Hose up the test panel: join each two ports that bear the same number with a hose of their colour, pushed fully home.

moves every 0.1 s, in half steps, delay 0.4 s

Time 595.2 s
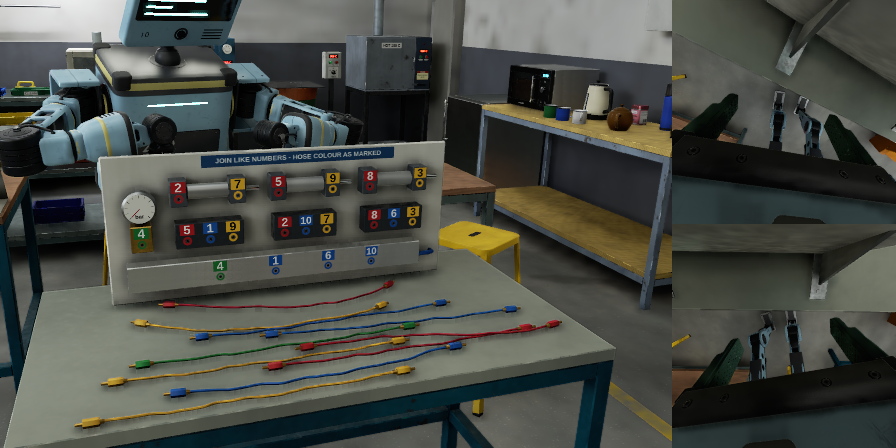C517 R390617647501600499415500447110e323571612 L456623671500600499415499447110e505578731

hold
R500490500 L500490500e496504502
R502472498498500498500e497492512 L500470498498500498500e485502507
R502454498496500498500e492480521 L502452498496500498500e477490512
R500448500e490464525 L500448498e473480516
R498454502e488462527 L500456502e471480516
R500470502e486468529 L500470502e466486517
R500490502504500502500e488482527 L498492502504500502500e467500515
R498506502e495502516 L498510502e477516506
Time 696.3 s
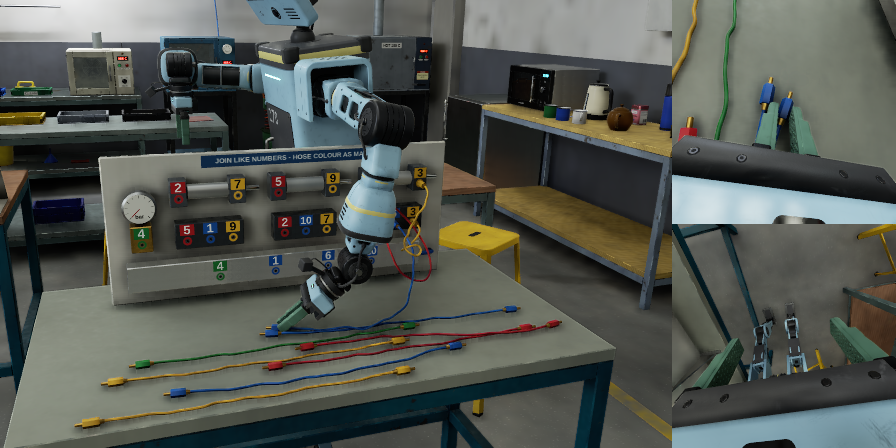C517 R386585731499600500466500594110e372544805 L467661580424564489485499599015e524550593

L508458503500502500500
L517454515500514500500
L526460528500526500500
L529470535500532500500
L527482534502536500500
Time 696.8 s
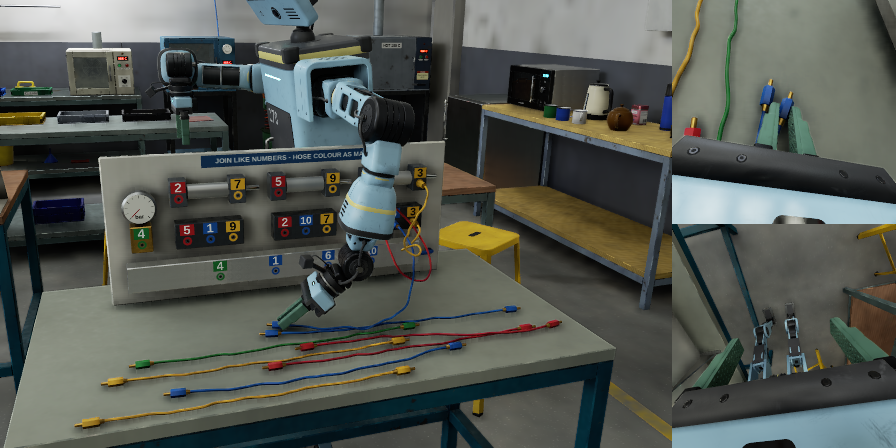C517 R386585731499600500466500594110e372544805 L468657580424564489485500599014e524548593

L527490536502536500500
L527494534500536500500
L527496534500536500500
L527496536502534500500
L527498534502534500500
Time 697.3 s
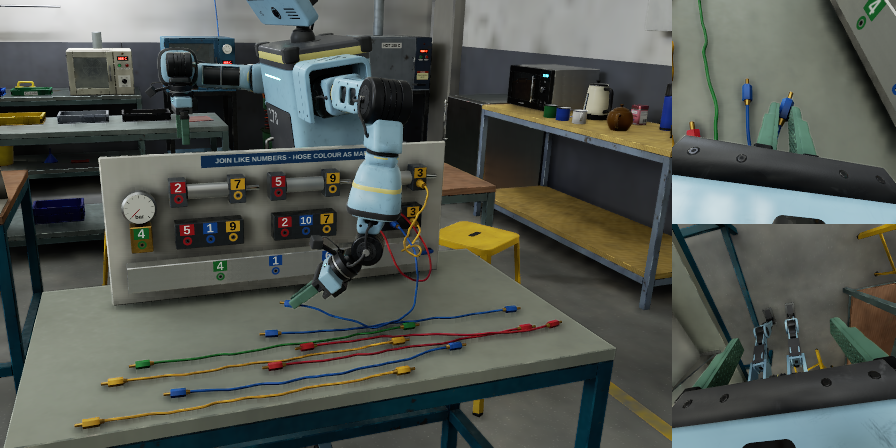C517 R386585731499600500466500594110e372544805 L475649588424564510512500599014e523538593

L527498534500536500500
L527498534500536500500
L527498534500534500500
L527496534502534500500
L527496534502534500500
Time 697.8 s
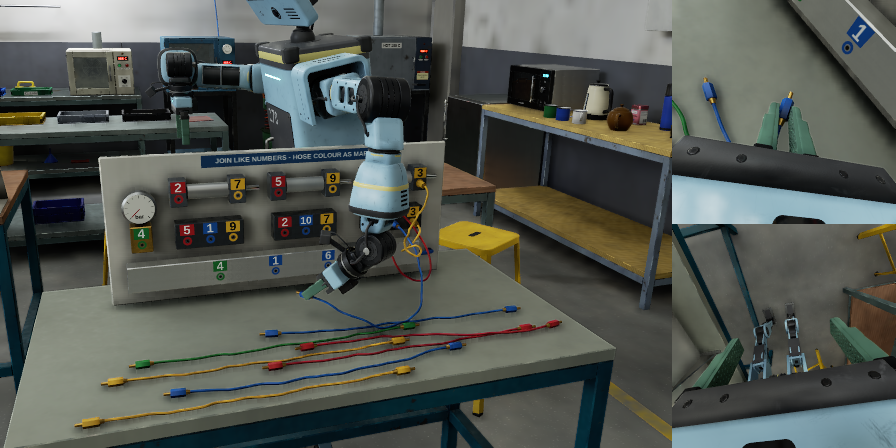C517 R386585731499600500466500594110e372544805 L482648598431564534544500590014e522537592

L527498534500536500500
L527498536500536500500
L525496538500534500500
L525496540502534500500
L525498542502536500500
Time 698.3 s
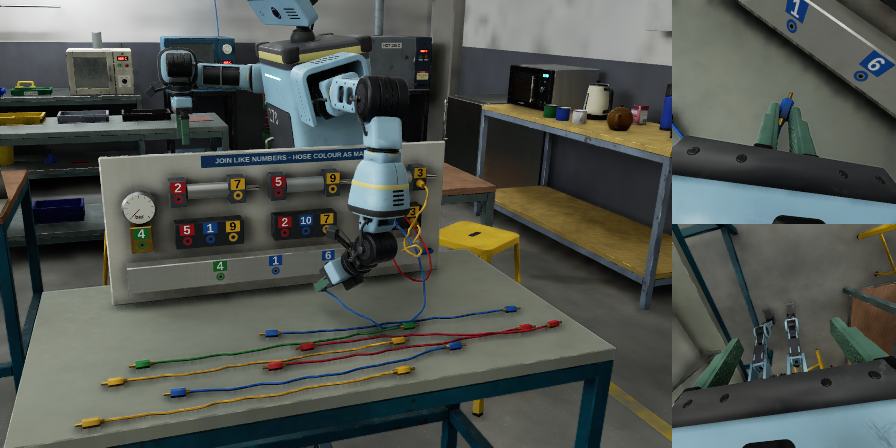C517 R386585731499600500466500594110e372544805 L490648607446564555571500570014e521537592

L522498546500534500500
L514500551500526500500
L501500554500518500500
L494502548500510500500
L491502535
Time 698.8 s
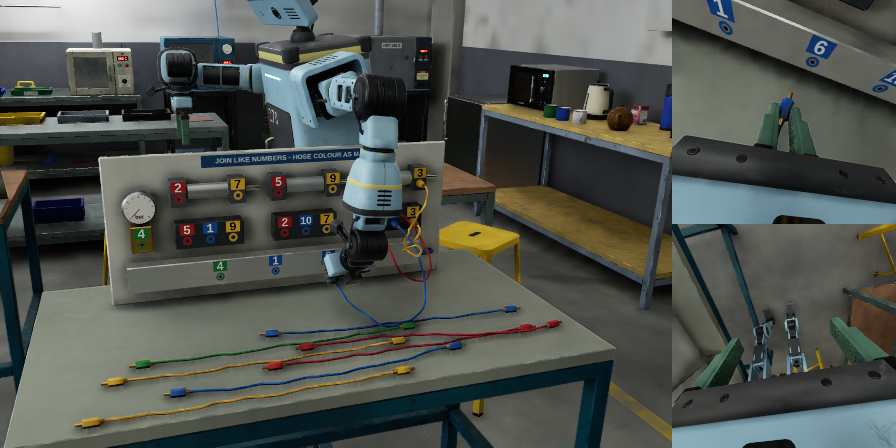C517 R386585731499600500466500594110e372544805 L496647619468564570591500542014e520536592

L494502518
L498500504
hold
hold
L497498508498498500500
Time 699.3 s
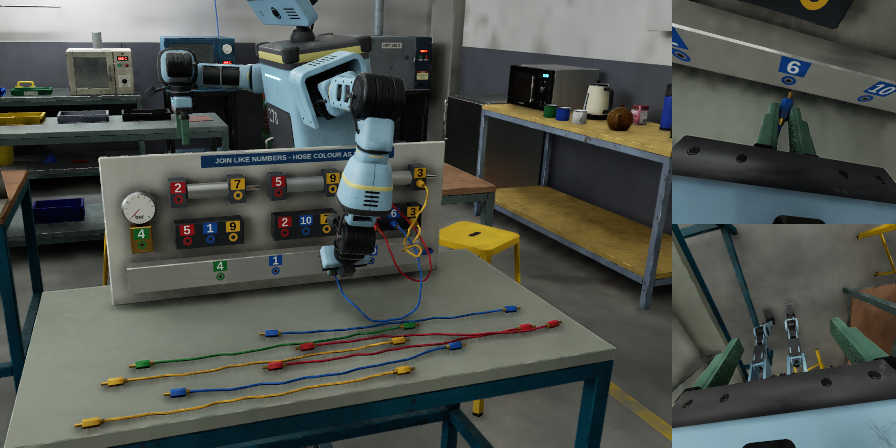C517 R385585731499600500466500594110e372544805 L496647631476564573595500531014e519536592

L495498516496498498500
L494500518496500498500
L495500514498500500500
L495500512
L495500512
L494498518
